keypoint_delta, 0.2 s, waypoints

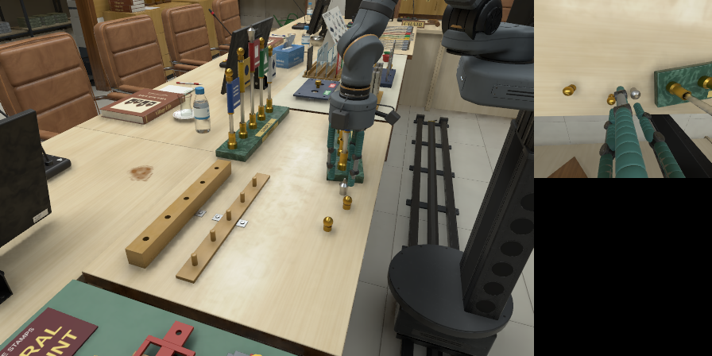R 190 459 780, 0 100 0, -41 0 91, 44. Base. Camera 535, 0 52 86, 100 0 0

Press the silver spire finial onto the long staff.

R500501499500500501500500501 B500473500
